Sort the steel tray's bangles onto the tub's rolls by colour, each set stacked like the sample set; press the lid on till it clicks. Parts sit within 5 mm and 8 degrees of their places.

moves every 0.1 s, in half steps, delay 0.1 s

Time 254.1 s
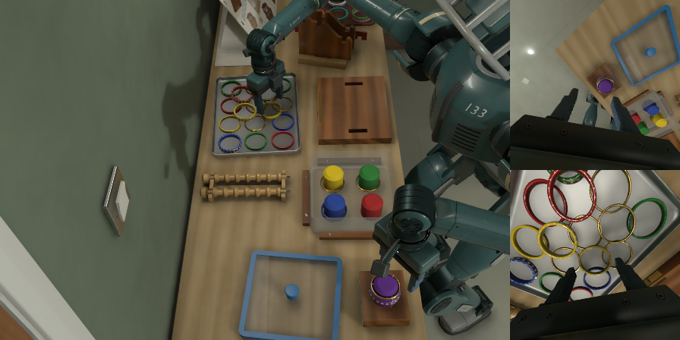C552 R485800543506600496568499574072e536734596 L545746376500600500441500581060e616710363

R500516500
hold
hold
R500500500500500500488
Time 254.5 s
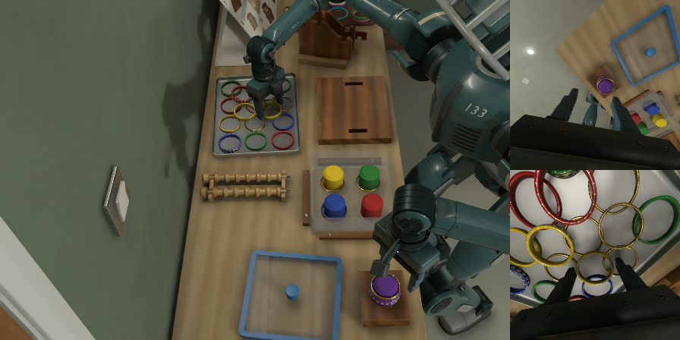C552 R485803543507600495568499574072e536735596 L545746376500600500441500581060e616710363

hold
hold
hold
R500496500
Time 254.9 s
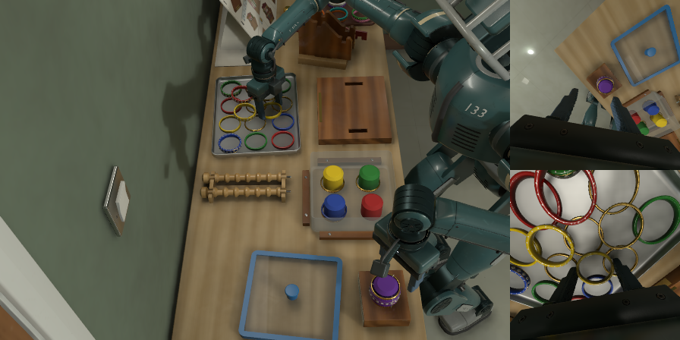C552 R485803543507600495568499574064e536735596 L545746376500600500441500581060e616710363

R503478495502500501500
R511458483
R527456455502500501500
R541466429502500501500
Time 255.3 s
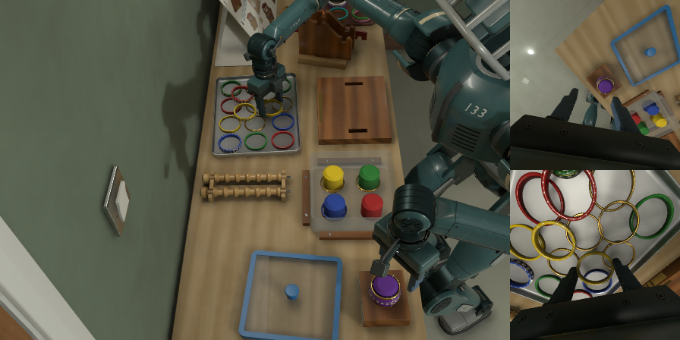C552 R486798541506600496568499574064e536734596 L545746376500600500441500581060e616710363

R548474417502500501500
R552480414501500503500e474472465
R552482412501500503500
R552480412
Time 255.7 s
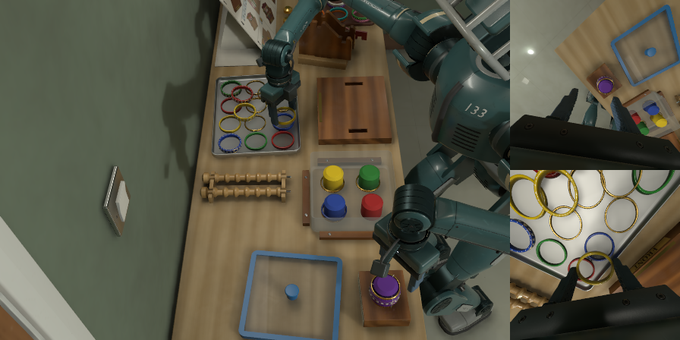C552 R496792524504600497568499574064e531729590 L545746376500600500441500581060e616710363

R552482412500500500500
R551484411502500501500e467464436
R551486411501500503500e469464428
R552490410501500503500e470468422
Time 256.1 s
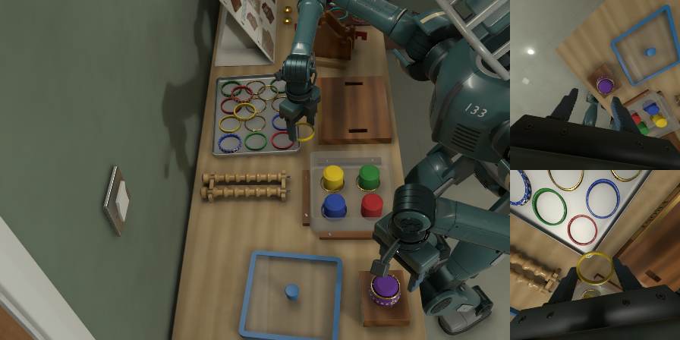C552 R507788505503600499568499573064e524722578 L545746376500600500441500581060e616710363

R552494412e473474417
R552496414502500501500e477476412
R544504424e483482418
R536510438499500502500
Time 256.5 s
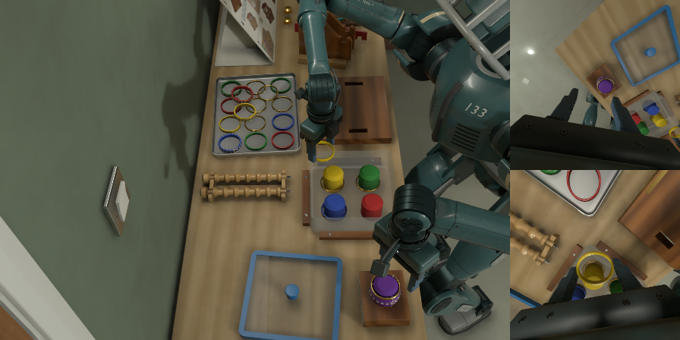C552 R519787485501600500568499573064e518715558 L545746376500600500441500581060e616710363

R523512462
R508510486
R502508496
hold
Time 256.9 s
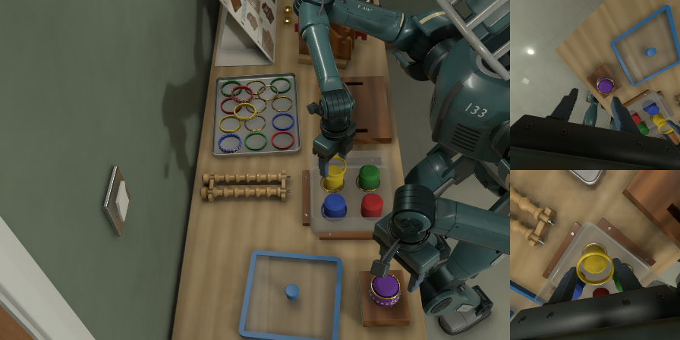C552 R524789476500600500568500573064e516714548 L545746376500600500441500581060e616710363

R500502500
hold
hold
R499526502
R498552499
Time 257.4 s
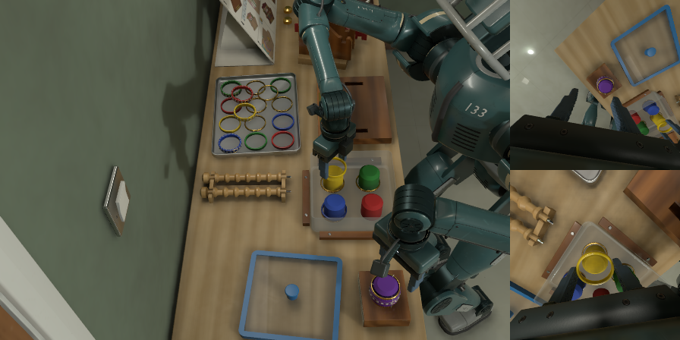C552 R524790476500600500568500573064e516715548 L545746376500600500441500581060e616710363

R500562500
R500556500
R500536500
R498516499500500500510
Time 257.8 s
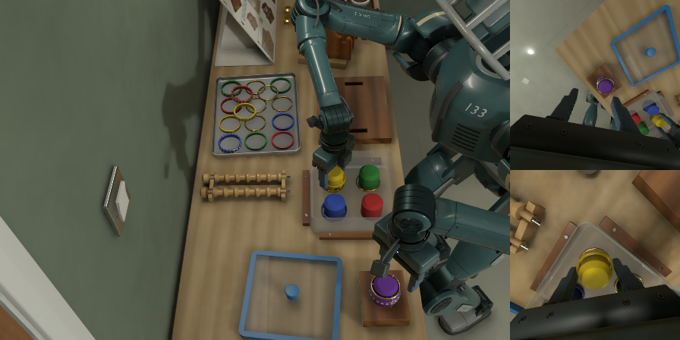C552 R524802476500600500568500573064e513721546 L545746376500600500441500581060e616710363

R500504500500500500508
hold
R500500500
hold
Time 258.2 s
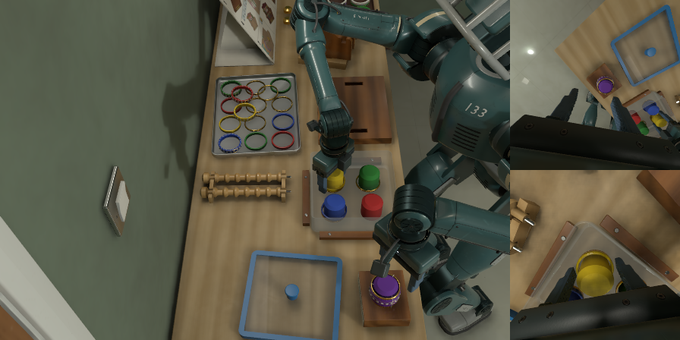C552 R524804476500600500568500573072e513722545 L545746376500600500441500581060e616710363

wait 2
R500474500
R499444502e512468511
R492422511e518458526
R479416525
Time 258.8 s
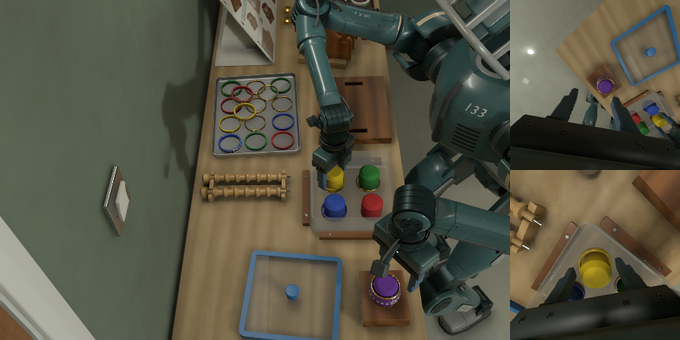C552 R524798476500600500568500573072e514718547 L545746376500600500441500581060e616710363

R457442549499502502500
R437480573
R427500583501502503500
R424504584501504503503
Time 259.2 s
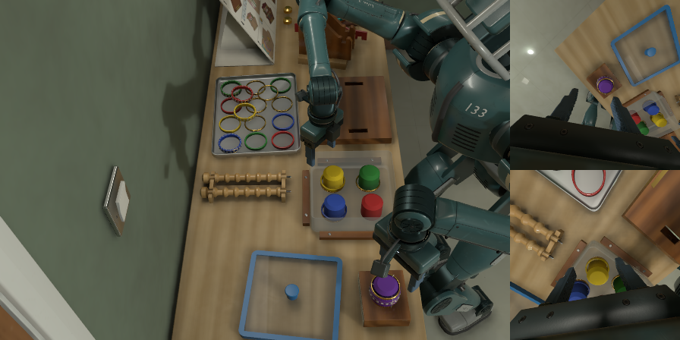C552 R513786489499600499569501573072e519717565 L545746376500600500441500581060e616710363

R428506581e524520565
R427510583501502503500e525518559
R426514580500504504500e523524554
R428518581499504502503e521526546
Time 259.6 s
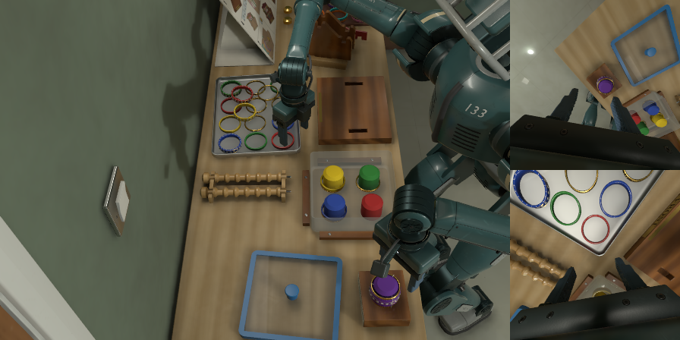C552 R499787505498600499570502571072e523721576 L545746376500600500441500581060e616710363

R428518581499502502503e521524541
R428518581501502503500e517522532
R428518581501504503500e513520523
R429518580e509516516
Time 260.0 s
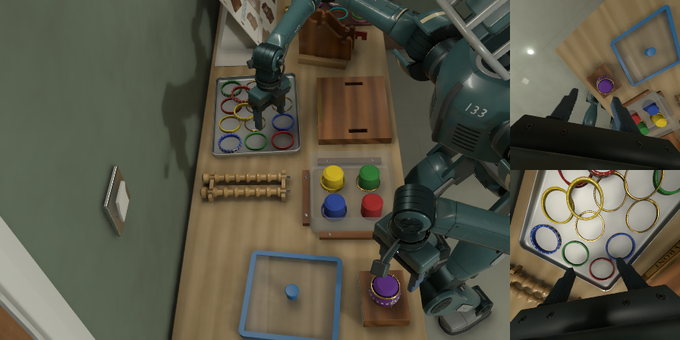C552 R483791523497600498571504570075e528727585 L545746376500600500441500581060e616710363

R436516572500502504500
R446514562500502504500
R464508542
R480504521
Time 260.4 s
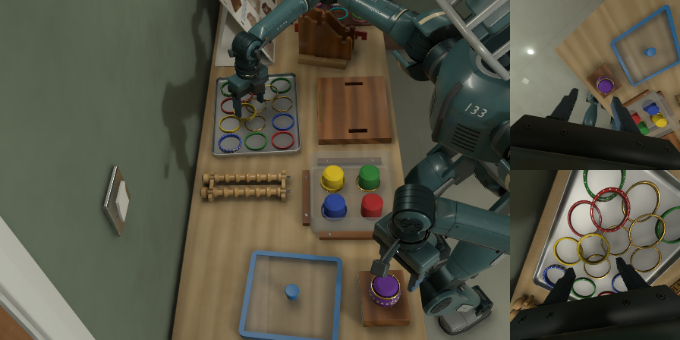C552 R468795539495600498573505568075e529730588 L545746376500600500441500581060e616710363

R492502507
R496500503
hold
R500500500
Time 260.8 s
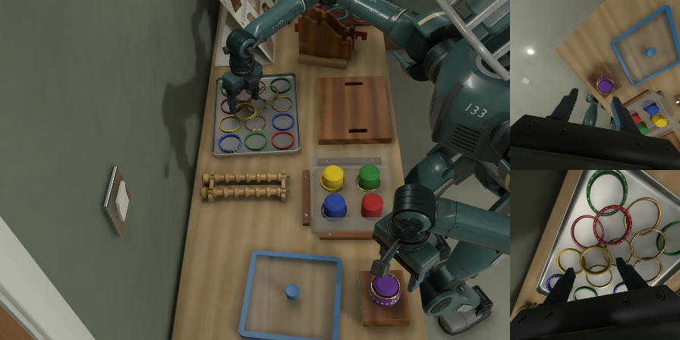C552 R466795542494600498573505568075e529731588 L545746376500600500441500581060e616710363

hold
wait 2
R501514498500502496500
R501526498501500494500
R501530498
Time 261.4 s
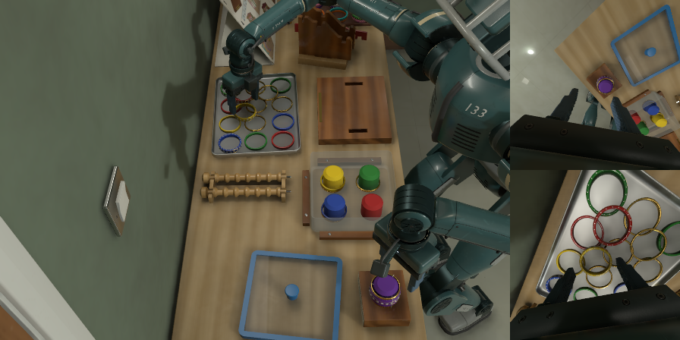C552 R466796542496600498573504568075e528731587 L545746376500600500441500581060e616710363

R501528498501500498500
R499522497
R498512499
hold
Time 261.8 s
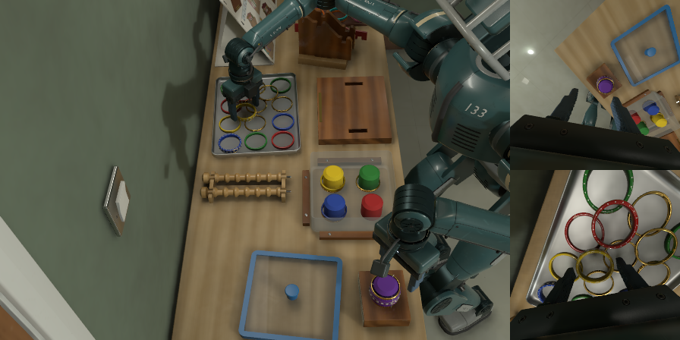C552 R466802542498600499573502568075e527732586 L545746376500600500441500581060e616710363

hold
R500500500500500500485
hold
hold
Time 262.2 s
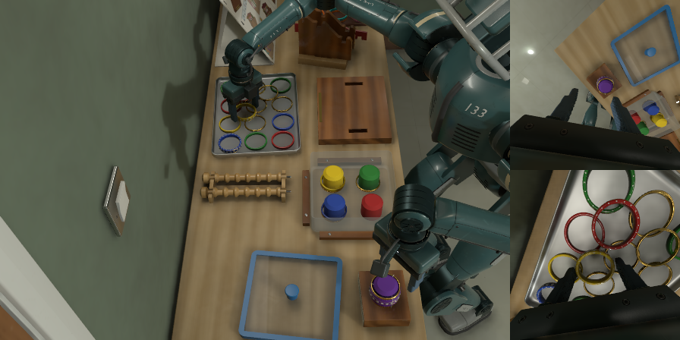C552 R466803542498600499573502568066e527733586 L545746376500600500441500581060e616710363

hold
R501496498
R505478496
R511458488
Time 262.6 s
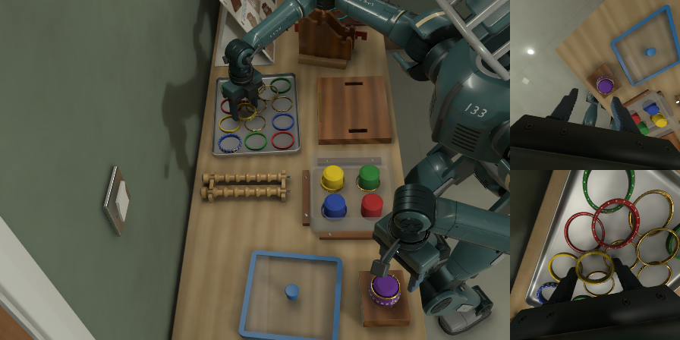C552 R466802542498600499573502568065e527733586 L545746376500600500441500581060e616710363

R534458464e504478500
R554468438
R564476428501500498500
R565482426
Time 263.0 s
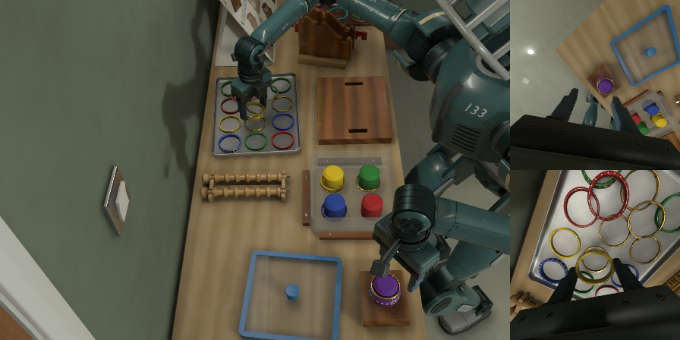C552 R474794532497600499573502568065e528729586 L545746376500600500441500581060e616710363

R566484425499500497500
R567482423e486478472
R566482425e487474470
R565484426e483476464
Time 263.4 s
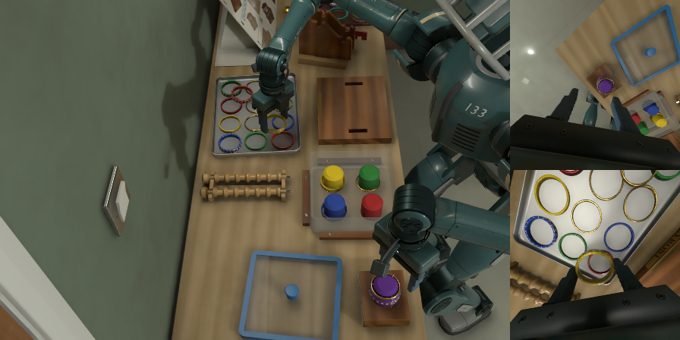C552 R489790515498600500573502568065e526725582 L545746376500600500441500581060e616710363

R568488426499500497500e481478455
R569490424e480474448
R566492425501500498500e479478443
R567494423e478480436
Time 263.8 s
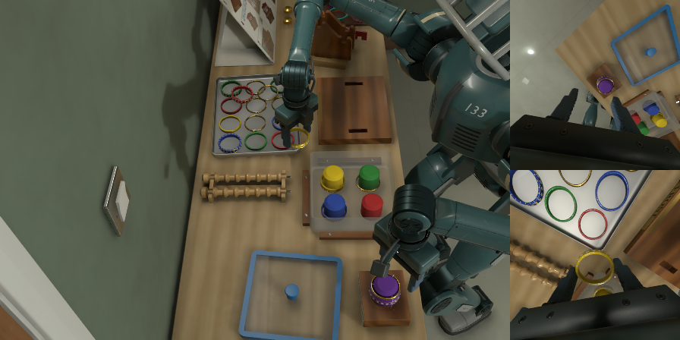C552 R504787498499600500573501568065e522719573 L545746376500600500441500581060e616710363

R566498425e482480433
R565498426e485480428
R560502432e488484430
R549508445e491492441
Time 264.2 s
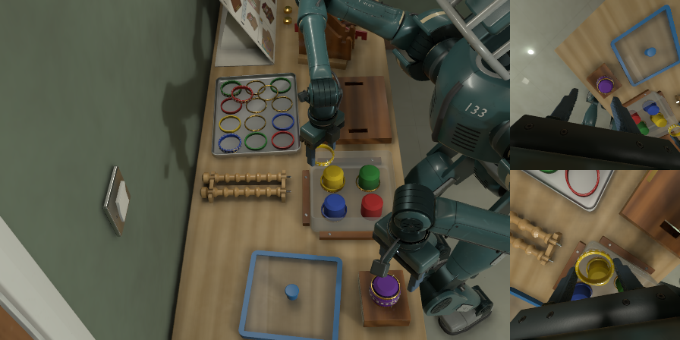C552 R519787482499600501573500568065e517715557 L545746376500600500441500581060e616710363

R529512468499500497500e494500465
R511512488
R501508498
R500506500
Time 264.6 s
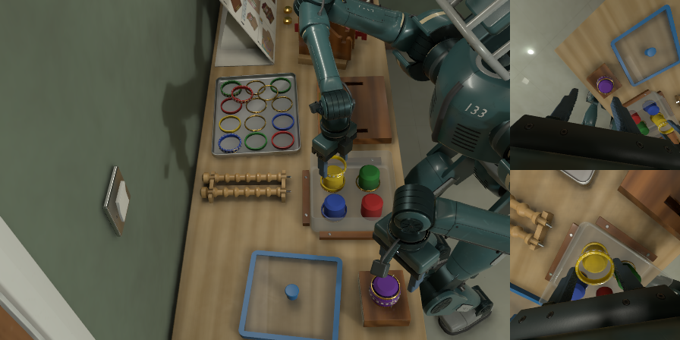C552 R524789476500600500573500568065e516714548 L545746376500600500441500581060e616710363

hold
hold
hold
R500520500
R500542500
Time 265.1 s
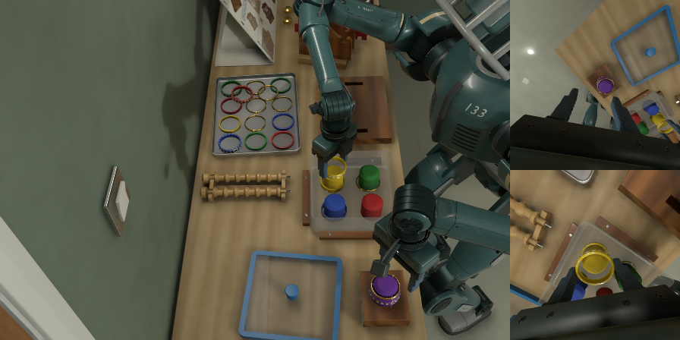C552 R524789476500600500573500568065e516714548 L545746376500600500441500581060e616710363

R500552500
R500548500
R500532500
R498514499500500500510
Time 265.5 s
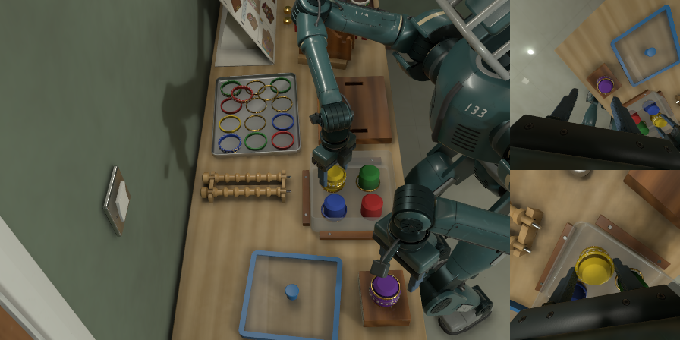C552 R524800476500600500573499568065e514719546 L545746376500600500441500581060e616710363

R498506499500500500508
hold
hold
hold
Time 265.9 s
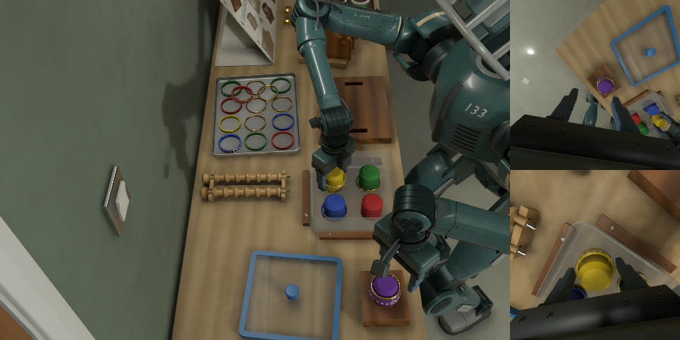C552 R524802476500600500573499568073e513720545 L545746376500600500441500581060e616710363

hold
R502476501
R500450504e511472513
R492432519e517466532
R482430538500498500500e520474552
